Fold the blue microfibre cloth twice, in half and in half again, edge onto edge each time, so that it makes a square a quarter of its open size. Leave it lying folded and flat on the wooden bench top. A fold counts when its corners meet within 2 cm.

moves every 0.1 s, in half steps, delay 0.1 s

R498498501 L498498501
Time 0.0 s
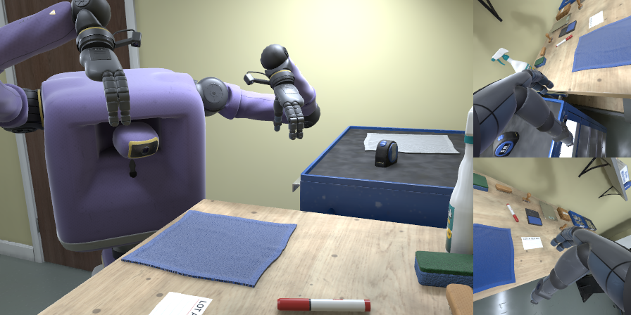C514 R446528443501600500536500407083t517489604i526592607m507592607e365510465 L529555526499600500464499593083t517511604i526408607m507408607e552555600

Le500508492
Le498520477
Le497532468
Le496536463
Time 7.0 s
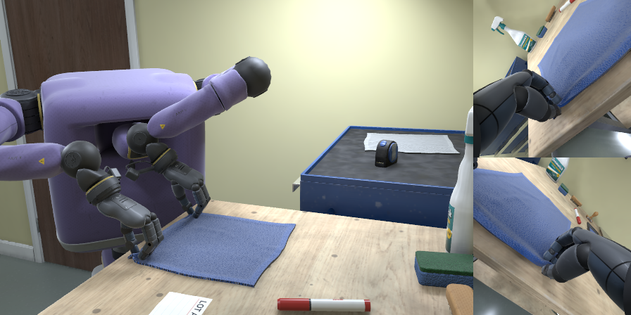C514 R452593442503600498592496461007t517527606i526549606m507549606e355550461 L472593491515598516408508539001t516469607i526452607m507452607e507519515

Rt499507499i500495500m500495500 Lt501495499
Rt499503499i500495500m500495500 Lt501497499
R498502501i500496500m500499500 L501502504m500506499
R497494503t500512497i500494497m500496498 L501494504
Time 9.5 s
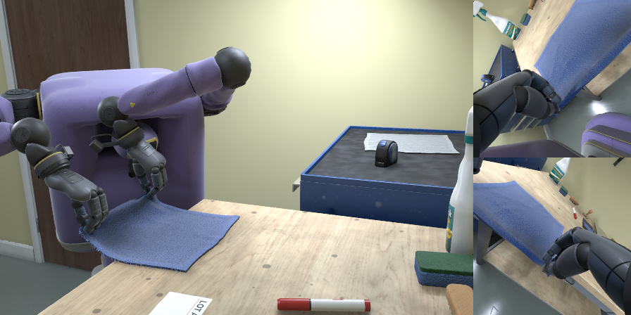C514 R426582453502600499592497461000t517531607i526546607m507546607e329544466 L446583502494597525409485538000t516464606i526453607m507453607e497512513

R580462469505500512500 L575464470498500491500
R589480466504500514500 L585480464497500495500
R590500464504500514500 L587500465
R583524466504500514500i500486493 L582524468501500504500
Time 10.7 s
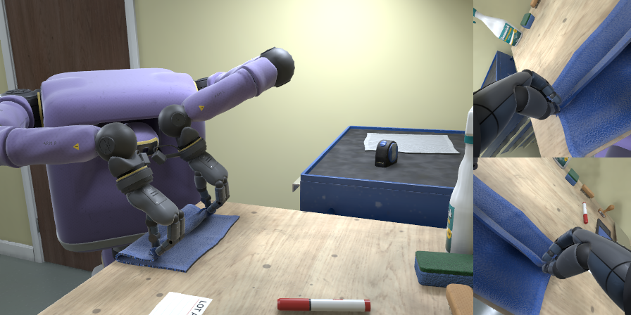C514 R462588437484598507591518462000t517531607i526545607m507545607e376543462 L482588486493596526409483539000t516464606i526453607m507453607e522515525

hold
L499496502
hold
R498496501
hold
R498498501
R498498501
hold
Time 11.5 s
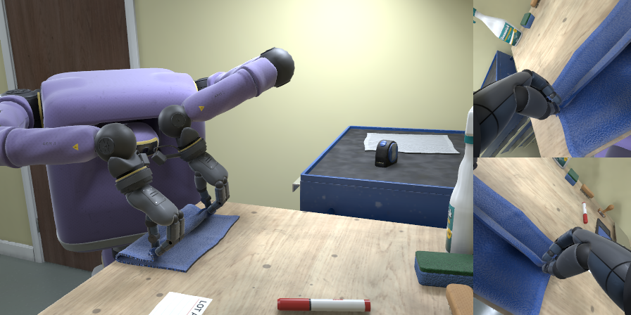C514 R462588437484598507591517462000t517531607i526545607m507545607e376543462 L482588486493596526409483538000t516464606i526453607m507453607e522515525

hold
R506498500 L504500501
R515500498500498500500 L511502499500498500500
R523502498 L518504497
R528504498500498500500 L520506495500498500500e509500505
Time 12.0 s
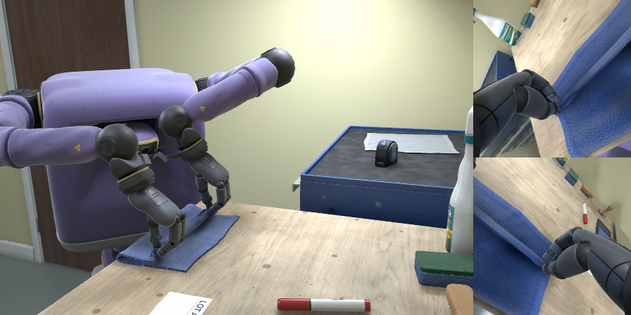C514 R463588436484598507591518462000t517531607i526545607m507545607e378544463 L483589486493596526409483538000t516464606i526453607m507453607e523515525

R526502497500498500500 L518504497498496501500
R517500499i500487493 L513500498t503481492
R511498499t501514495i500495496m500499498 L509500498t502490495i500505496m500501498
Rt500496498i500510499m500511499 L504496499t501508500i500491500m500493500
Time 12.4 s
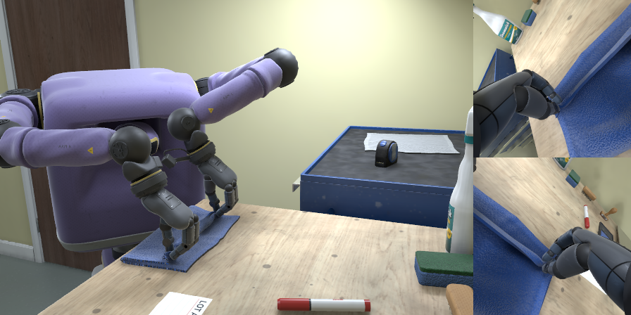C514 R469589435484598507591518463000t517531607i526545607m507545607e384544465 L487590485491596525408482536000t516464606i526453607m507453607e525515527

R502494501t499484499i500517499m500515499 L502494501t501521500i500482500m500482500
R502494501t499481499i500520500m500520500 L502494501t501524500i500480500m500483500
Lt500517500i500487500m500487500
Rt500493500i500507500m500507500 Lm500495500
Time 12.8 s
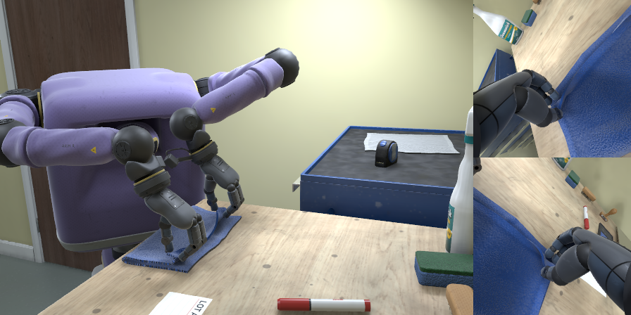C514 R470589435484598507591518463018t517523606i526557606m507557606e386544465 L488590485492596525408482536018t517475606i526441607m507441607e525515527

Rt500498500 Lt500502500
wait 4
L498498501
hold
hold
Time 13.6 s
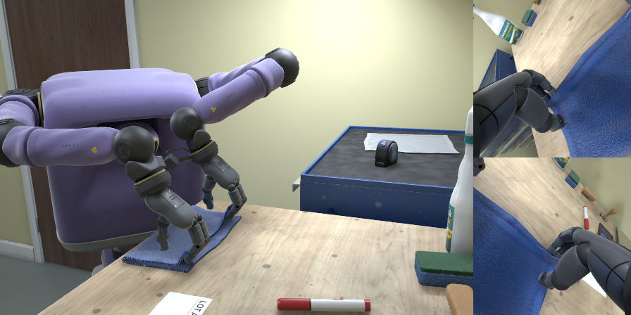C514 R470589435484598507591518463039t516513605i526567606m507567606e386544465 L488590484492596525408483536038t517487605i526433607m507433607e525515527

R501492502 L499490502
R506484500 L502482501
R511470499 L507468498
R511458499 L511456497
R506448500 L511446499500504500500
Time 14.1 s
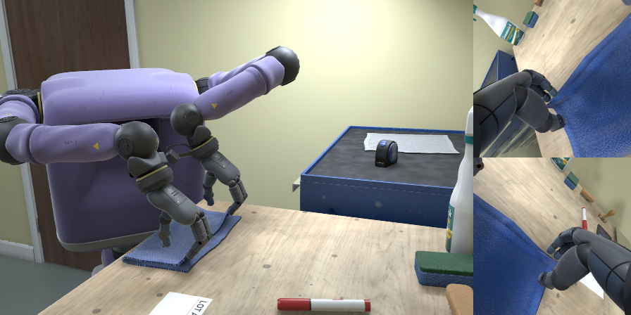C514 R472586434484598507591518464039t516513605i526567606m507567606e388542466 L489586484492596525408483536038t517487605i526433607m507433607e526513528

R496442501e503466503 L506446502499512498500
R465442504499508498500 L499458504497522497500
R433446510497516495500 L492472506494530498500
R415454513496518493500 L490484507492534498500
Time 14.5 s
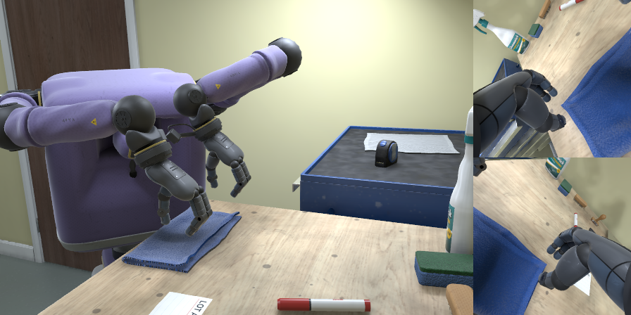C514 R470574434484599507591517461039t516513605i526567606m507567606e386535465 L491576484495597525412484545038t517487605i526433607m507433607e527509532

R408462515496520491500 L491488510492534498500e511490518
R406466516496520493500 L491490510492536498500
R403468518496520493500 L493492508492536498500
R405472518496522493500 L493496508492536500500
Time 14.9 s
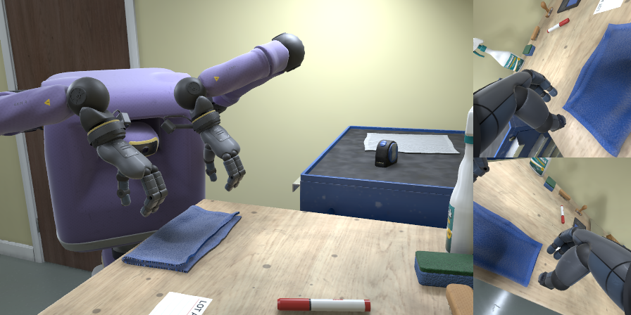C514 R451566437492600505585510448039t516513605i526567606m507567606e362532460 L489573485502598520427488567038t517487605i526433607m507433607e530506537

R406476516495522494500e403492511 L493498508494534500500
R411480518495520494500e412492516 L493498510494534500500
R418486516495516494500e424500519 L493498510491536502500
R440492512497512497500e443504517 L493500508493536502500
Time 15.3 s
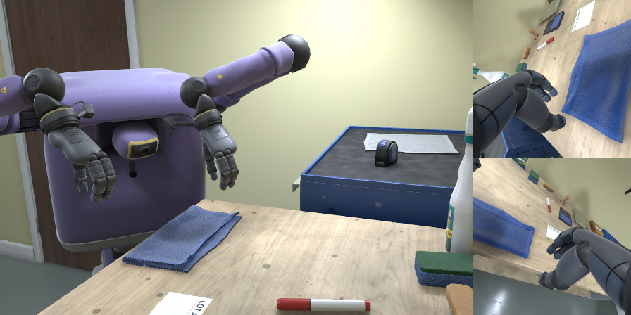C514 R430561440498600502575503434039t516513605i526567606m507567606e340531463 L488573486507599513448492585038t517487605i526433607m507433607e535507542

R462496508498508499500e468500511 L493502508493536502500
R484498504500504500500 L495502509493534502500
R495496503 L495502509493534504500
L495502509493536504500
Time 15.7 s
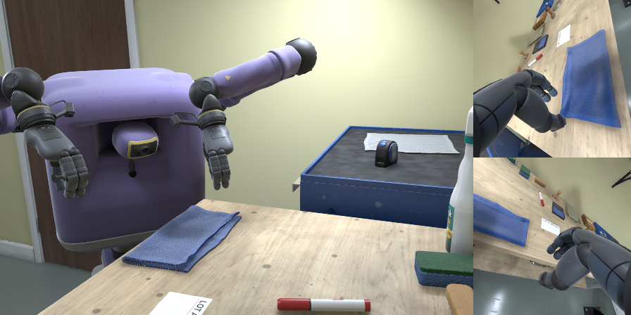C514 R421560441500600500571500429039t516513605i526567606m507567606e330531465 L487574488508600506473497596038t517487605i526433607m507433607e540510548

L495504509494536505500e520514531
L493506510494536505500e520514531
L493508508494536505500
L495518509494534505500
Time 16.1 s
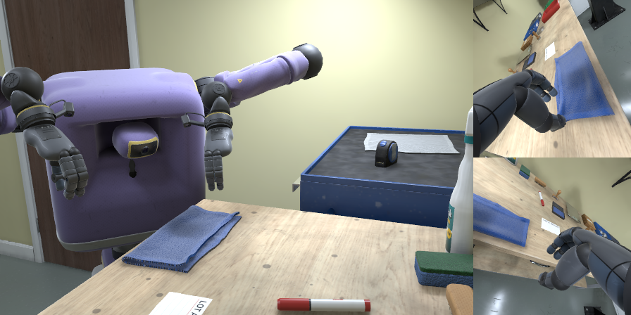C514 R421560441500600501571500429039t516513605i526567606m507567606e330531466 L485575489505600499501501600038t517487605i526433607m507433607e545514555

L495526509494534505500
L495528509496534505500
L496528507496530505500
L496522505497522503500
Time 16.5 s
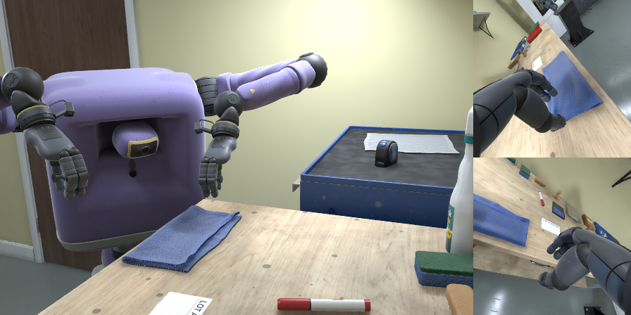C514 R421560441500600501571501429039t516513605i526567606m507567606e330531466 L484581491500600495527505596038t517487605i526433607m507433607e549520560

L497512503499514504500
L498504501499506502500
L499500502
hold
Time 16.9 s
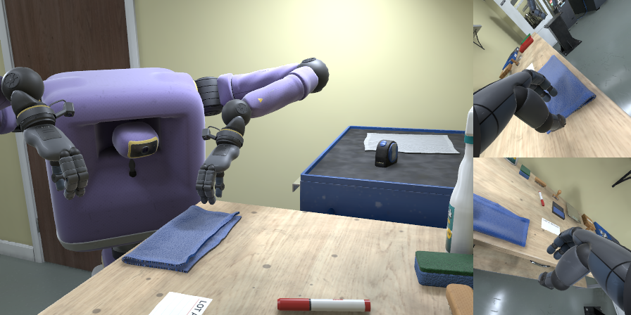C514 R421560441500600501571501429039t516513605i526567606m507567606e330531466 L484584491497600494538507592038t517487605i526433607m507433607e550523562

hold
L499506502
L500518500
R499498502 L501528498500498500500
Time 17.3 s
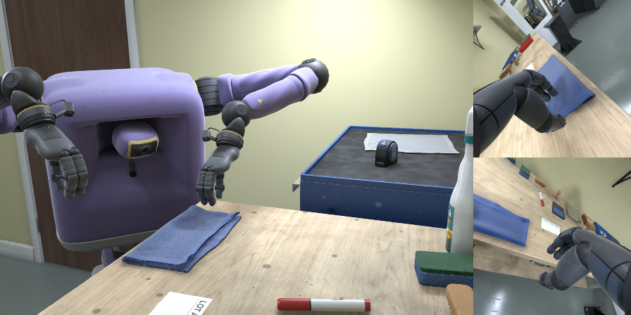C514 R421560442500600501571501429039t516513605i526567606m507567606e330531466 L484586491497600494538507592038t517487605i526433607m507433607e550524562

L498534499
L498532501
L499524502e498510491
L499516502
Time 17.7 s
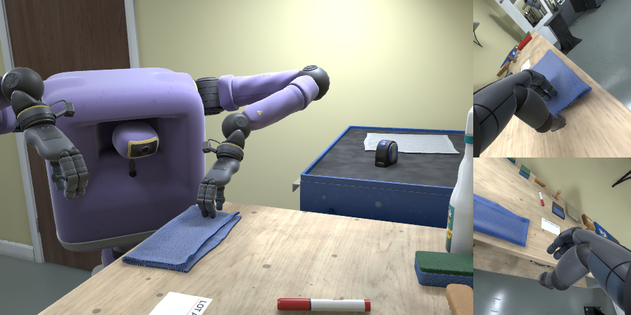C514 R421560441500600501571501429039t516513605i526567606m507567606e330531466 L484592491497600494537507593038t517487605i526433607m507433607e551528560

L499510502
hold
hold
L500504500t500494500i500505500m500505500
L498500499
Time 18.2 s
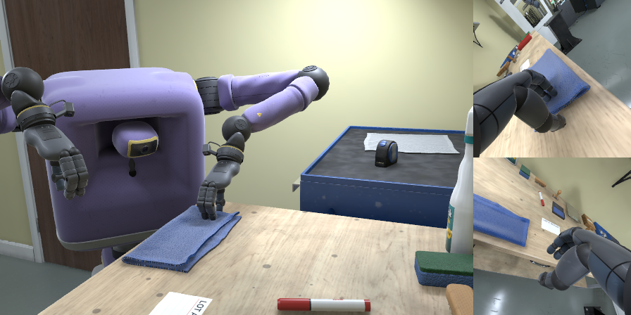C514 R421560442500600501571501429039t516513605i526567606m507567606e330531466 L484594491497600493537507593038t516487605i526433606m507433606e550528559

L497500497i500505500m500505500
L497500497t500496500i500505500m500505500
L497500497t500496500i500505500m500505500
L497500497i500505500m500505500
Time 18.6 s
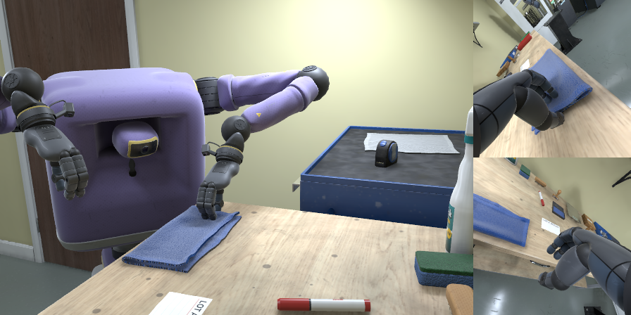C514 R421560441500600501571501429039t516513605i526567606m507567606e330531466 L483594489497600493537507593027t517482605i526438606m507438606e550528558

L497500497t500496500i500505500m500505500
L497502497t500496500i500505500m500505500
L497502497t500496500i500505500m500505500
L497502497t500496500i500505500m500505500
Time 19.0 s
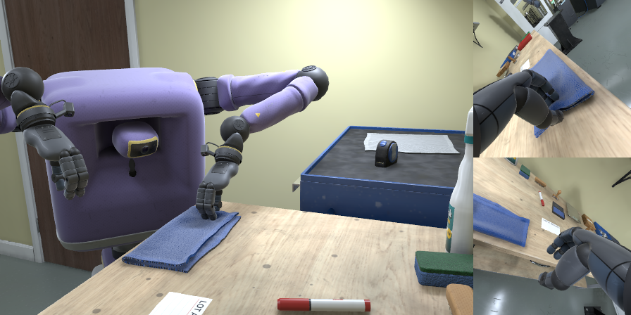C514 R421560441500600501571501429039t516513605i526567606m507567606e330531466 L483594488497600493537507593018t517478606i526444606m507444606e549528557

L497502497t500495500i500504500m500504500
L497502497t500495500i500504500m500504500
Lt500495500i500504501m500504501
Lt500494500i500504501m500504501
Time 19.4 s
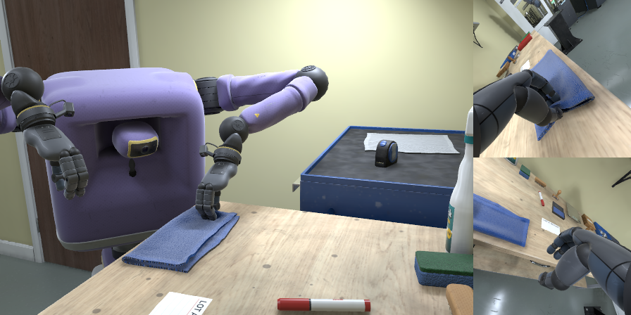C514 R421560441500600501571501429039t516513605i526567606m507567606e330531466 L482593487497600493537507593008t517474606i526449606m507449606e549528555

Lt500494499i500505500m500505500
Lt500493500i500506500m500506500
Lt500495499i500502499m500507499
L501502504t500493498i500505498m500503499
